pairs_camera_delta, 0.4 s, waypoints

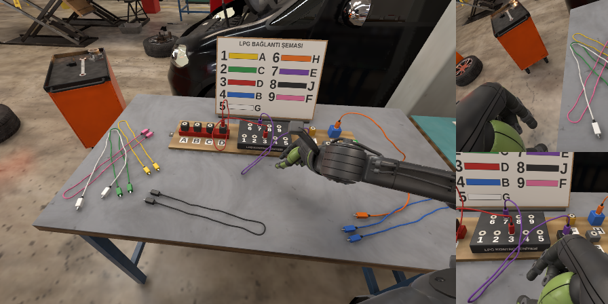R 153 24 594, -48 41 78, 46 -63 62, 11, tips 15 28 124, 15 65 126, 6 44 74, -10 40 66, -22 39 59. L -514 57 424, 15 64 75, 45 63 -63, 12, tips 15 -28 124, 15 -65 125, 6 -44 74, -10 -40 66, -21 -39 60. Base. Head -16 45. Camera 1377, 0 -70 -71

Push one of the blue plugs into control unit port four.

R: position x=+133 y=+63 z=-42 rotation rx=+1.4 ry=-14.2 rz=-9.2 grip=+1 thumb thumb_x=+0 thumb_y=+0 thumb_z=+0 index index_x=+0 index_y=+0 index_z=+0 middle middle_x=+0 middle_y=+0 middle_z=-1 ring ring_x=+0 ring_y=+0 ring_z=+0 little little_x=+0 little_y=+0 little_z=+0 | L: position x=+0 y=+0 z=+0 grip=+1 index index_x=+0 index_y=+0 index_z=+0 middle middle_x=+0 middle_y=+0 middle_z=+0 ring ring_x=+0 ring_y=+0 ring_z=-1 little little_x=+0 little_y=+0 little_z=+0 | base forward=+0 left=+0 turn_left=+0.0
